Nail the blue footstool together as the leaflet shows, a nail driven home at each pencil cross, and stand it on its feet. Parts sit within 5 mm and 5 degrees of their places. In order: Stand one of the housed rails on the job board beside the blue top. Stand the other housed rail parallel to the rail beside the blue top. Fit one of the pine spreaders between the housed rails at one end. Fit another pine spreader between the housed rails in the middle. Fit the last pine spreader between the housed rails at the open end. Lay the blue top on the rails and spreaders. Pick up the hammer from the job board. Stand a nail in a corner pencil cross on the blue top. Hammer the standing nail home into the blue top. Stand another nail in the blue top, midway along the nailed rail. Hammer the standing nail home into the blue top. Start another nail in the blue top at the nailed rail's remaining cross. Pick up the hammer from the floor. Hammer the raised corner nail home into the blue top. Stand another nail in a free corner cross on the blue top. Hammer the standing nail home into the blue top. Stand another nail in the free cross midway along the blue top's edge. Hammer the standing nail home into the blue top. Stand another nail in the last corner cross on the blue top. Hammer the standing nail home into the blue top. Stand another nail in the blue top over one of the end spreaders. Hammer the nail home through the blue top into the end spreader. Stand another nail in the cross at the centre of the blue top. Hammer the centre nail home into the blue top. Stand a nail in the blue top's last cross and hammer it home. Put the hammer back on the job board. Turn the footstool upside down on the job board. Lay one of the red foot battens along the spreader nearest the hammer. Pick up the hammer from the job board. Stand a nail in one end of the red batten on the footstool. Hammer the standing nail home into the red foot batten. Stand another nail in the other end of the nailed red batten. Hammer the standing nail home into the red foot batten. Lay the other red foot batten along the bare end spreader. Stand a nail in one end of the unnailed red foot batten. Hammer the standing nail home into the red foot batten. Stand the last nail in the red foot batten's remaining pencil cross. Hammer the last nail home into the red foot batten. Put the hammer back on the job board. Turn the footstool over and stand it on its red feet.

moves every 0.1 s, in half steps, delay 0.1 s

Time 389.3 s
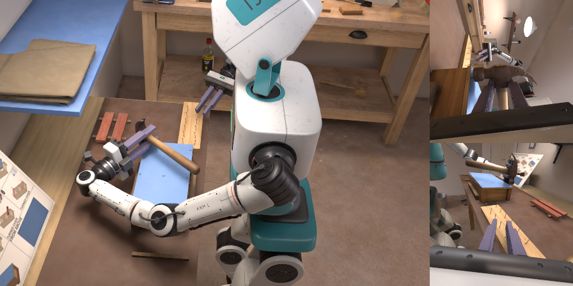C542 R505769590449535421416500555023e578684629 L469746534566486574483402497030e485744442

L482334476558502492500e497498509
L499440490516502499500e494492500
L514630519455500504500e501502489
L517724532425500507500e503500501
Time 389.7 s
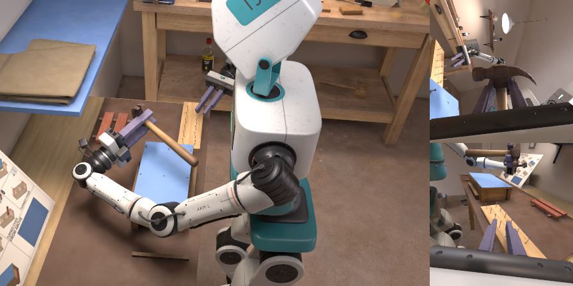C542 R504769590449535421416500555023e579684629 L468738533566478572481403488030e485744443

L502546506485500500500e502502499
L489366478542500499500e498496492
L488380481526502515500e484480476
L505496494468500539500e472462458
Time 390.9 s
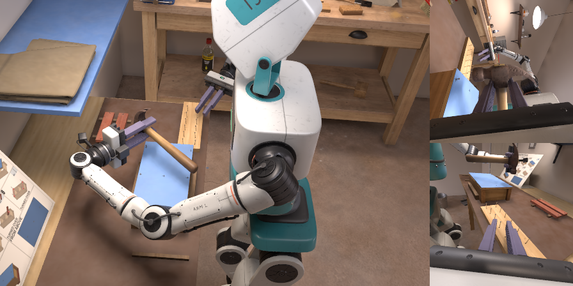C542 R504770590449535421416500555023e579684629 L468737532568501573500400500030e480737435

Le490480488
hold
L500498500
hold
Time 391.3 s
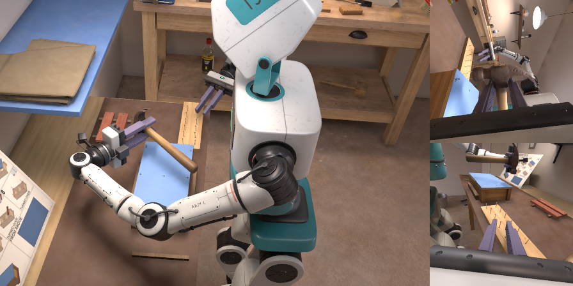C542 R504770590449535421416500555023e579684629 L467737532568501573500400500030e479734433

hold
L497450499528502468500e524542536
L494410494551504442500e548574571
L494436494539502456500e540556554
L501500502508500485500
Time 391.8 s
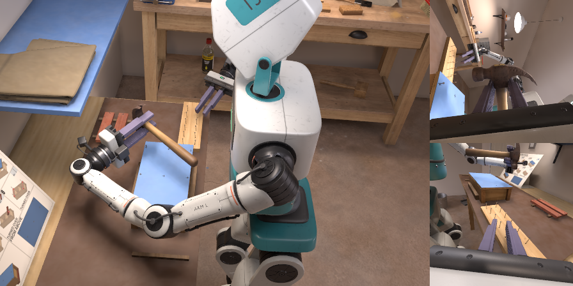C542 R504770590449535421416500555023e579684629 L466726531565467569475406479030e485744443

L514640523454500502500
L519728534422500506500e501502496
L504548505484500501500e500500494
L490358474547500496500
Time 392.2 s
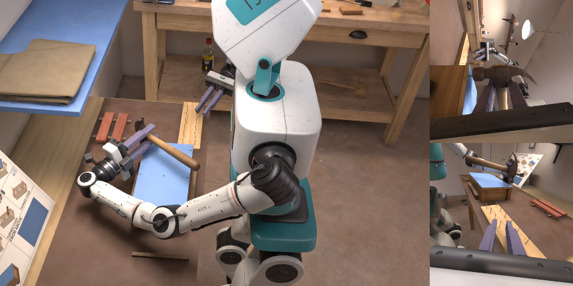C542 R504769590449535421416500555023e579684629 L469749535565487575476403504034e486745443

L487322471558502492500
L500442487516502499500
L511632522455500504500e498500488
L517728534424500505500e499500490
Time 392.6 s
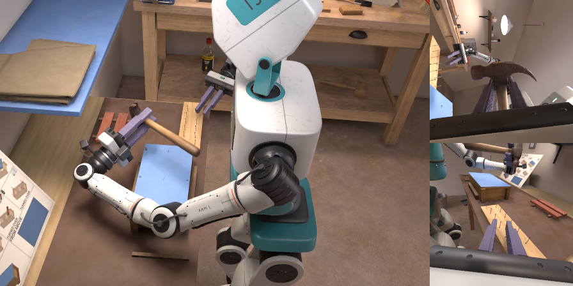C542 R504770590449535421416500555023e579684629 L467730532565469570473405483029e486745443

L503546503485500500500e501502496
L488348476549498497500e500500500
L483326474558500492500
L499444490517502501500
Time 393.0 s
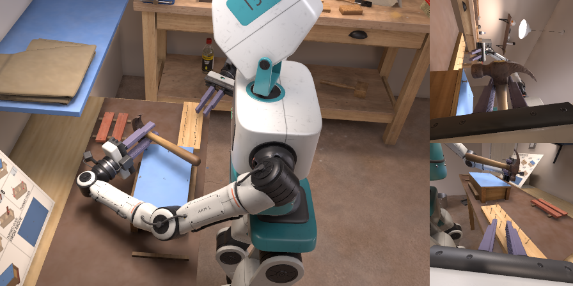C542 R504770590449535421416500555023e579684629 L466729532564467570473406480029e485745443

L513632521457500503500
L517728534424500505500e503504497
L504546505485500500500e501500496
L488348476549498497500e497498499
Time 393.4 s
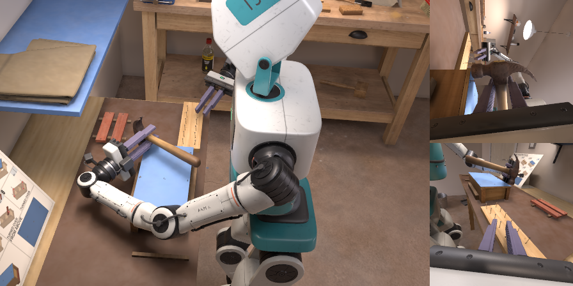C542 R504769590449535421416500555023e579684629 L468748535565487575476403503030e486745442

L483326474558500490500
L497444490516502499500
L513632521455502504500
L517726534424500505500e501502496
